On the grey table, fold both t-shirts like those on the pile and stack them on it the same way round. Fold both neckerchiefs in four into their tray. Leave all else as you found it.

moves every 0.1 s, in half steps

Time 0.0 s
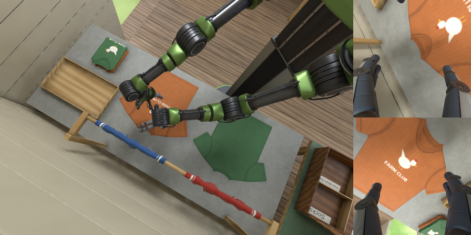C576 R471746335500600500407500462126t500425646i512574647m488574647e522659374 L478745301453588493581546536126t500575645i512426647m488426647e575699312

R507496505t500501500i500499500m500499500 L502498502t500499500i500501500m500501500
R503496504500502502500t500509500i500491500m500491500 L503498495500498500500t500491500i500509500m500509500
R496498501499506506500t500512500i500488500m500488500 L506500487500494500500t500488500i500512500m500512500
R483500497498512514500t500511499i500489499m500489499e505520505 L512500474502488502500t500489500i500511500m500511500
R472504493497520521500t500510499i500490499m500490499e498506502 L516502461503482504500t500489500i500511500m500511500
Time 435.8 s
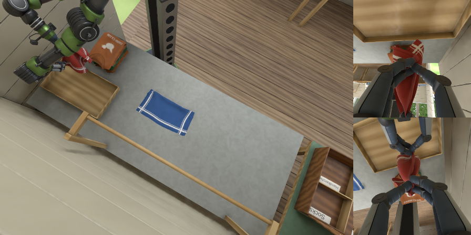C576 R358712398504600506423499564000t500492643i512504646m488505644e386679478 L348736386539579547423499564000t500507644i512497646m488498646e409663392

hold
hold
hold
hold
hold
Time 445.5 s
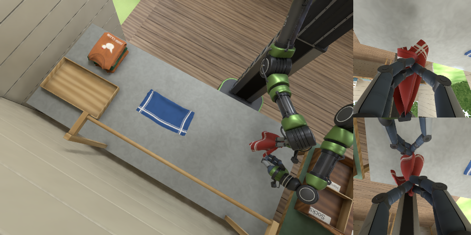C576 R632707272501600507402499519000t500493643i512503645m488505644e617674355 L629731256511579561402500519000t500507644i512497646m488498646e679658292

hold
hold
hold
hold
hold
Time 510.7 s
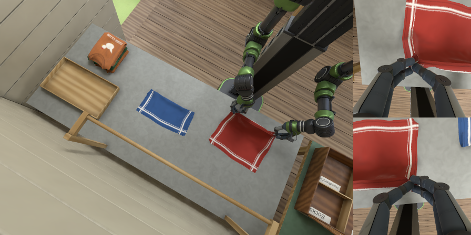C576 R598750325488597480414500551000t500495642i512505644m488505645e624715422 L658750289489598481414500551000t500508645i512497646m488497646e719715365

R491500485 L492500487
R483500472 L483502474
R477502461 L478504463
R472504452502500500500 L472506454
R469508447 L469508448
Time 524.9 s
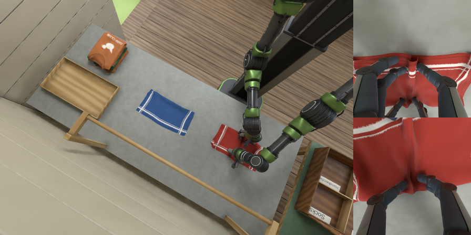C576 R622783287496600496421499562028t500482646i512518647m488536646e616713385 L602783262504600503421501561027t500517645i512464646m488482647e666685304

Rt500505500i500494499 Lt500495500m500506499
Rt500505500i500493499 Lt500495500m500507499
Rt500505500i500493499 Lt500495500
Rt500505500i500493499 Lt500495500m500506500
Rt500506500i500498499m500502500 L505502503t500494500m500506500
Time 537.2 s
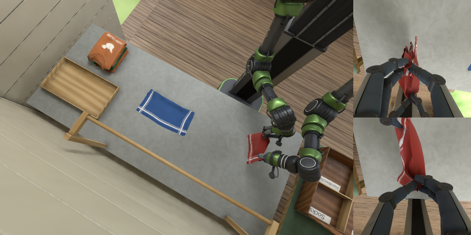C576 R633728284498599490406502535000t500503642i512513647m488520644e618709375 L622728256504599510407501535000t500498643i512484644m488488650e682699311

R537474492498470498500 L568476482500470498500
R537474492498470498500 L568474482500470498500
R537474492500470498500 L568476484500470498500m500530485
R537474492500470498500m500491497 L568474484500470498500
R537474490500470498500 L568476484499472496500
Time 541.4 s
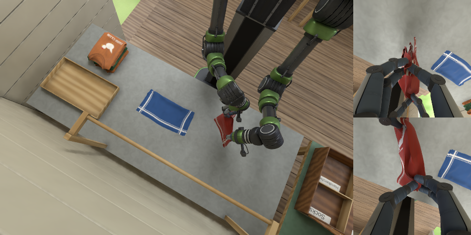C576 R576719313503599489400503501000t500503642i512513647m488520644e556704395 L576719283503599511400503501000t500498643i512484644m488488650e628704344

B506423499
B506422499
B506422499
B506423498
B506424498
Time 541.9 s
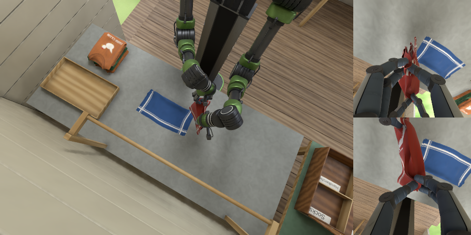C576 R539719331503599489400503502000t500503642i512513647m488520644e520704412 L539719300504599511400503501000t500498643i512484644m488488650e592704361

B506425498
B506427499
B506430499
B506433499
B505437498
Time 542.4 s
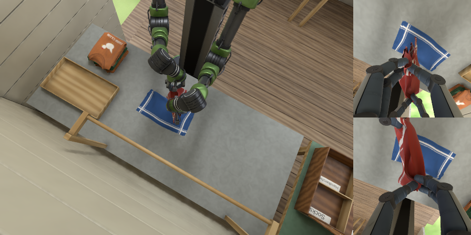C576 R506719347503599489400504502000t500503642i512513647m488520644e486704429 L505719317504599511400504502000t500498643i512484644m488488650e558704377

B505441499
B504445499
B504450499
B503455499
B503461499
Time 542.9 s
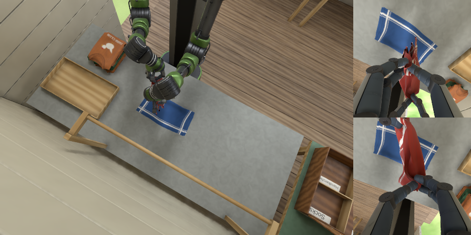C576 R481719359503599489400504502000t500503642i512513647m488520644e461704442 L481719329504599511400504502000t500498643i512484644m488488650e533704390

B503467499
B503473499
B502479500
B501485500
B500492500
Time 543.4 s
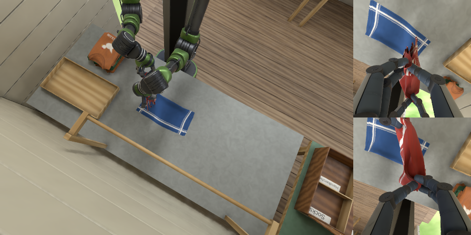C576 R471719364503599489400504503000t500503642i512513647m488520644e449704448 L471719334504599511400504502000t500498643i512484644m488488650e521704395

B501495497
B504493488
B509487473
B513479458
B517471445
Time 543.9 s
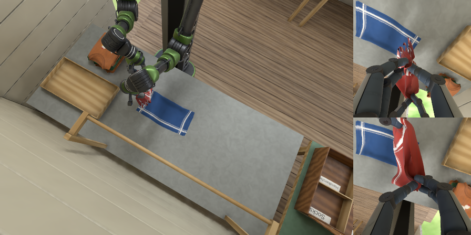C576 R455719367502599489401503511000t500503642i512513647m488520644e441704452 L452719337504599511401503511000t500498643i512484644m488488650e509704395

B520465435
B522461427
B523460424
B523460424
B521462427
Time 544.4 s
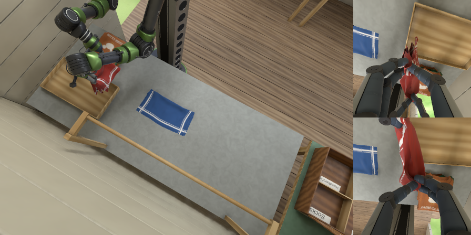C576 R402719387499599489407504537000t500503642i512513647m488520644e413704471 L391719358507599509407503536000t500498643i512484644m488488650e464704398

B519465433
B517471443
B514477456
B509485470
L508498497500500502500 B504493485
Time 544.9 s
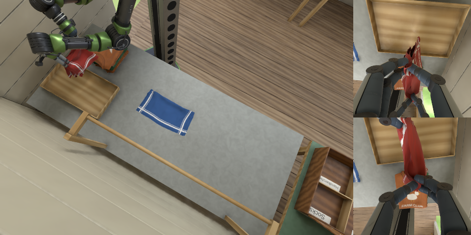C576 R373719407498599489414504551000t500503642i512513647m488520644e396704489 L358719380509599507414504551000t500498643i512484644m488488650e434704409

hold
hold
hold
hold
hold
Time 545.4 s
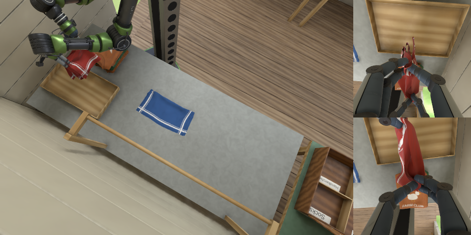C576 R375719405497599489414503551000t500503642i512513647m488520644e396704489 L359719379508599508414503551000t500498643i512484644m488488650e433704409

hold
hold
hold
L504498501
hold
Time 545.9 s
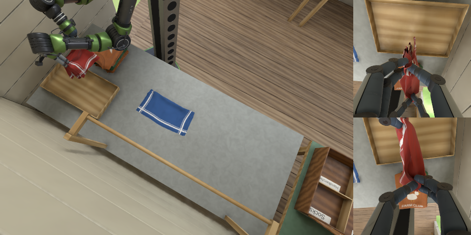C576 R374719406497599489414503552000t500503642i512513647m488520644e396704490 L359719379508599508414503551000t500498643i512484644m488488650e433704409

hold
hold
hold
hold
hold
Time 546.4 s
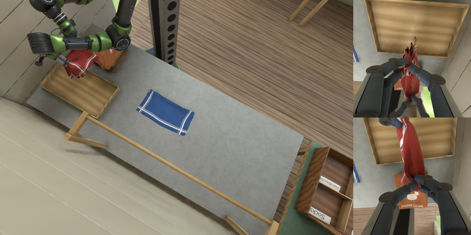C576 R374719406497599489414503552000t500503642i512513647m488520644e396704489 L359719380508599508414503551000t500498643i512484644m488488650e433704409

hold
hold
hold
hold
hold
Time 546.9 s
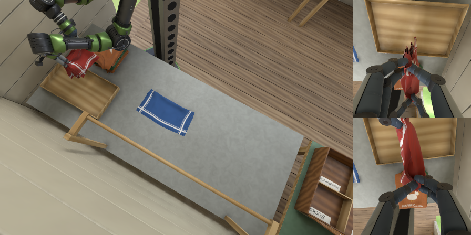C576 R374719406497599489414503551000t500503642i512513647m488520644e396704489 L359719379508599508414503551000t500498643i512484644m488488650e433704409

hold
hold
hold
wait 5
B505498502
B515495506
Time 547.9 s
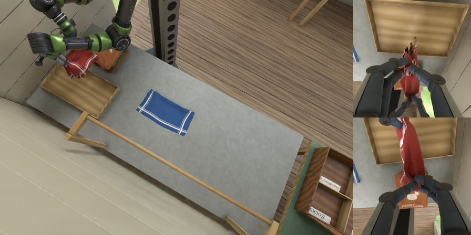C576 R374719406497599489414503551000t500503642i512513647m488520644e395704489 L359719379508599508414503551000t500498643i512484644m488488650e432704409

B526493510
B529492511
B523493508
hold
hold
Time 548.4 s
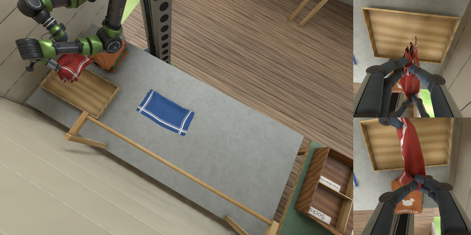C576 R363720400499599489413504549000t500503642i512513647m488520644e384704485 L348720373509599508413504549000t500498643i512484644m488488650e423704405

hold
hold
hold
hold
hold
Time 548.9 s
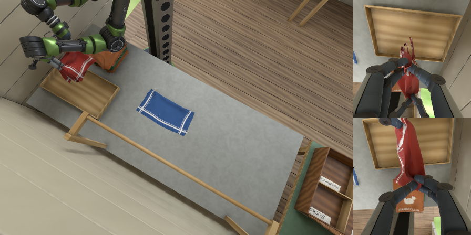C576 R366719401497599489413503549000t500503642i512513647m488520644e385703485 L352719374508599508413503549000t500498643i512484644m488488650e424704405

hold
hold
hold
hold
hold
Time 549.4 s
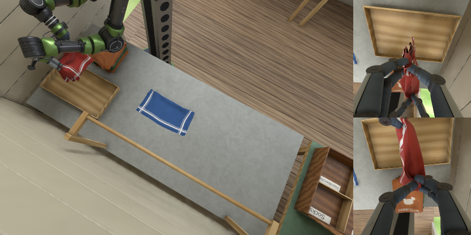C576 R366719401498599489413503549000t500503642i512513647m488520644e385704485 L351719374508599508413503549000t500498643i512484644m488488650e424704406

hold
hold
hold
hold
hold
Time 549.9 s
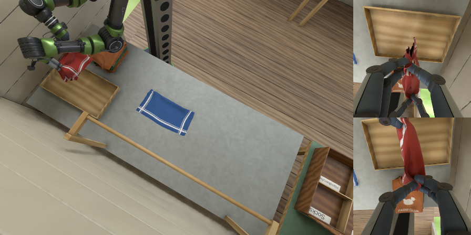C576 R365719401498599489413504549000t500503642i512513647m488520644e385704485 L351719374508599508413503549000t500498643i512484644m488488650e424704406

hold
hold
hold
hold
hold
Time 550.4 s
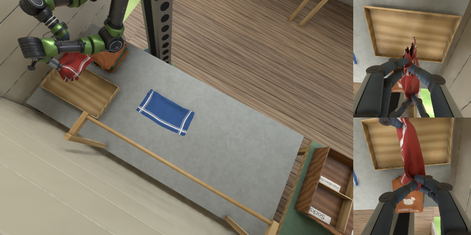C576 R366719401498599489413503549000t500503642i512513647m488520644e385704485 L351719374508599508413503549000t500498643i512484644m488488650e424704406

hold
R503498504 L503498504
hold
hold
hold
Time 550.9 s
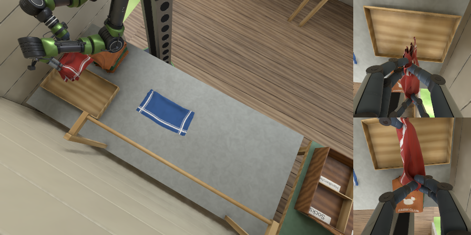C576 R366719401498599489413503549000t500503642i512513647m488520644e385704485 L351719374508599508413503549000t500498643i512484644m488488650e424704406

hold
hold
hold
hold
hold
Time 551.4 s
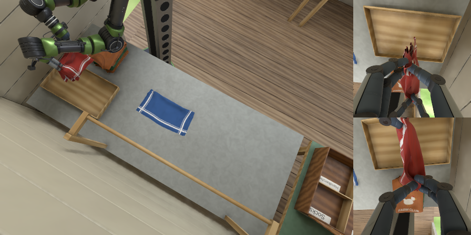C576 R366719401498599489413503549000t500503642i512513647m488520644e385704485 L351719374508599508413503549000t500498643i512484644m488488650e424704406

hold
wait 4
R492498501501500504500 L492498501500500502500
R480500499503500506500 L480498499503500506500
R463500496506500511500 L463500496506500511500
R450502494508500513500 L448502495509500515500
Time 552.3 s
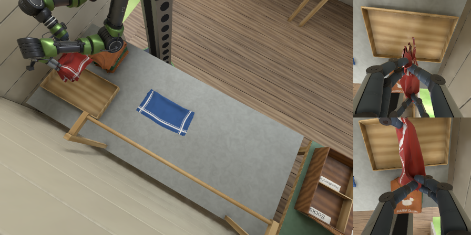C576 R363719401495599490413501549000t500503642i512513647m488520644e384703484 L348719374506599509413501549000t500498643i512484644m488488650e423703405

R438502492511500518500 L438504494509500519500
R430506494512500520500 L428504494512500520500
R425506499512500522500 L425504499512500522500
R423506503512500522500 L423504501512500522500
R424506507512500522500 L424504507512500524500
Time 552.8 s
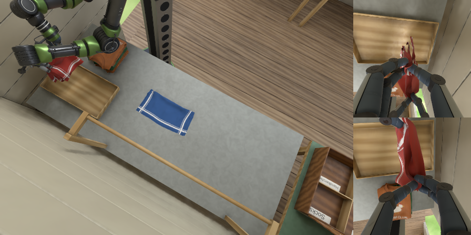C576 R350720399483599498414486548000t500503642i512513647m488520644e380699479 L335720373493598516414486548000t500498643i512484644m488488650e419700402

R425508511512500522500 L425506511512500522500
R425508515512500520500 L425508515510500521500
R424508519511500518500 L426510519509500519500
R424510521509500517500 L425512523509500517500
R425512523509500517500 L425512525509500517500
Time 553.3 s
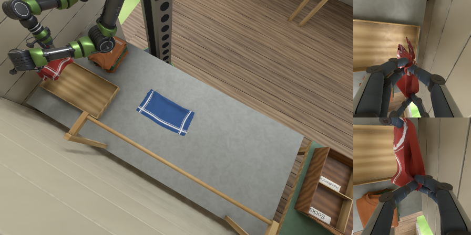C576 R335722401471595505416472547000t500503642i512513647m488520644e376696477 L320722375481595524417471547000t500498643i512484644m488488650e415697401

R425514527509500517500 L425512525509498517500
R426514529509500517500 L426512529507498517500
R426514533507500515500 L426514533507500517500
R427514537507500515500 L427516537507500515500
R424516541506500513500 L424516539506500513500
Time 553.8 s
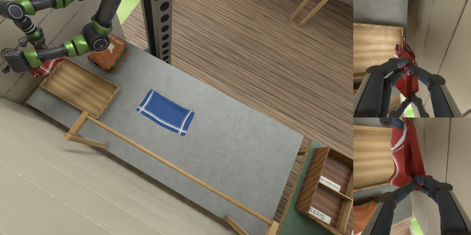C576 R320725407461592510420461545000t500503642i512513647m488520644e373695478 L305725380471591529420460545000t500498643i512484644m488488650e409693401

R420516544506500511500 L422516544506500511500
R421520546506500509500 L422518544506500509500
R426522543506500509500 L428520543504500510500
R441526536504500510500 L441524534504498510500
R456532528504500510500 L458530527504498510500
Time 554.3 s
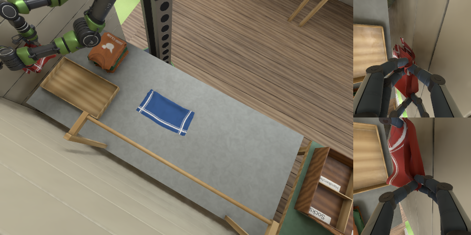C576 R305729414455588514423454543000t500503642i512513647m488520644e368695480 L290729388465588532423454544000t500498643i512484644m488488650e401687402

R475542519503500508500 L475542519
R486550511 L486550511503500506500
R495552507503500504500 L495552507
R499546504 L499546504
R501532504 L501530504500500502500
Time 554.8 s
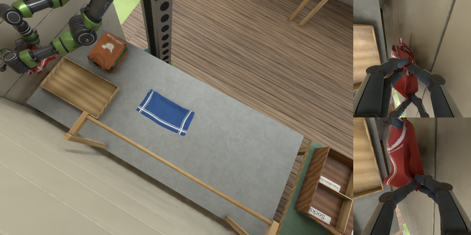C576 R301738416452586515424450542000t500503642i512513647m488519644e369696482 L286738390463586534424451543000t500498643i512484644m488488650e398684401

hold
hold
hold
L504498501
hold
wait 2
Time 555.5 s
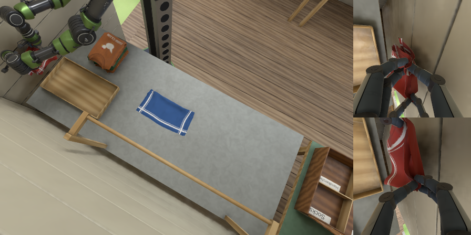C576 R301741417452586515424450542000t500503642i512513647m488519644e369696482 L286741390462586534424450542000t500498643i512484644m488488650e398684401

hold
R502496500
hold
L504496501
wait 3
R506504501 L506502501
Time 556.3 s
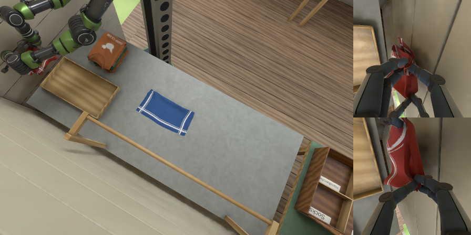C576 R301740416452586515424450542000t500503642i512513647m488519644e369696482 L286740390462586534424450542000t500498643i512484644m488488650e398684401

R512510498 L512506498
R521516494 L521514494
R529520489 L531520491
R536522484498500502500 L538522485
R541524481 L543522480
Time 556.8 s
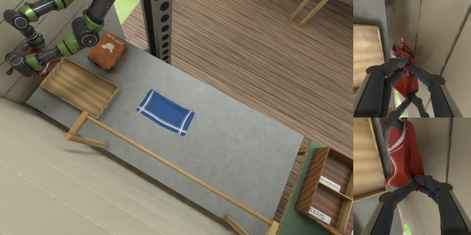C576 R305744414452586515425450542000t500503642i512513647m488519644e371697482 L291744388462586534424450543000t500498643i512484644m488488650e400687401

R545522478 L547518478
R549518477 L549516477
R551514475 L551514475
R551512475 L552514473
R550514473 L551514475
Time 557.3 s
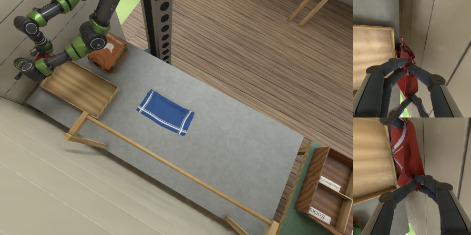C576 R314747409451586515425450543000t500503642i512513647m488519644e375699481 L300747383462586534424450542000t500498643i512484644m488488650e407692400

R549516475 L551516475
R549520475500500502500 L549518475500500502500
R547522478 L549520477
R547524476 L547524476503500504500
R547526478502500502500 L547526478
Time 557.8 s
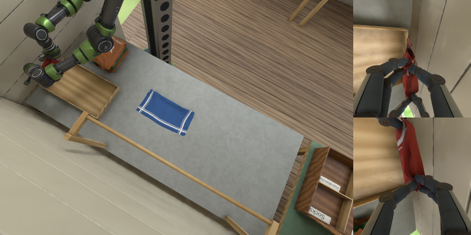C576 R323752404450585515425449542000t500503642i512513647m488519644e379699480 L309751378461585534425449542000t500498643i512484644m488488650e414696400

R547528478 L545526476
R545528478503500504500 L545528478500500502500
R545530478 L545530478500500502500
R543530478501500504500 L543530478501500504500
R543532478 L543530478
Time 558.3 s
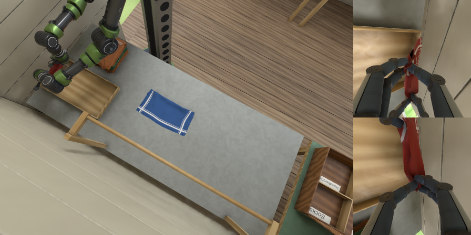C576 R332757400449584517426447542000t500503642i512513647m488519644e382698477 L317757373459584535426447542000t500498643i512484644m488488650e419699399

R541532479501500504500 L543532480503500504500
R541534479 L541534481
R539534481 L539534481503500504500
R538534483500500502500 L535534482
R534532486500500502500 L534532484
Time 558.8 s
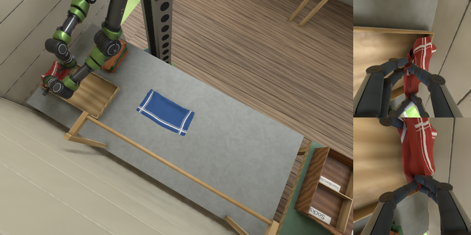C576 R339764395447583518427445541000t500503642i512513647m488519644e385697474 L324764369457583536427445541000t500498643i512484644m488488650e422700397

R527528489 L528526487500500502500
R521520490500498502500 L521520492
R513512496 L513512496
hold
hold
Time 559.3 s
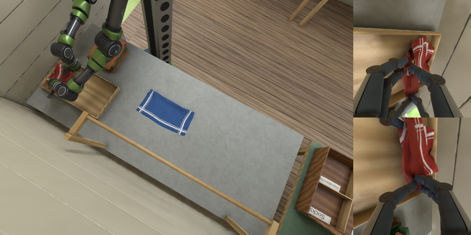C576 R342768394446582518428444540000t500503642i512513647m488519644e387696472 L328768367457583536428444541000t500498643i512484644m488488650e423700396

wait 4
R501498504
hold
hold
R504502501500502502500 L505500503500500502500
R508506501 L508504501
R515512495 L513512496
R519516493503500504500 L519516493501500504500
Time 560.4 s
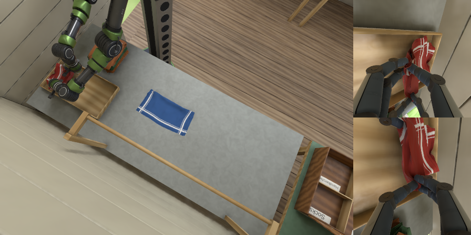C576 R343769393446582518428444541000t500503642i512513647m488519644e387696471 L328768367456582536428444541000t500498643i512484644m488488650e423700395

R525520490 L525520490503500504500
R526522487503500504500 L528522487503500506500
R530522487501500504500 L532524484
R532524486501500504500 L532524484501500504500
R534522486 L534522486
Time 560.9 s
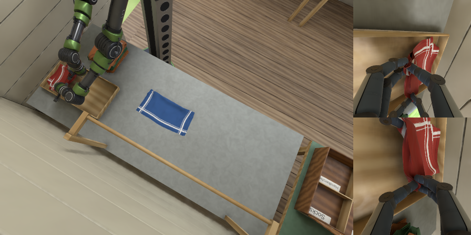C576 R348773391444580520430441540000t500503642i512513647m488519644e389693467 L333773364454580538430441540000t500498643i512484644m488488650e424698392

R532520484500500502500 L534520486500500502500
R532520484500500502500 L532518486500500502500
R530516487 L530516487
R525514490500500502500 L524512488500500502500
R521508492 L519508493
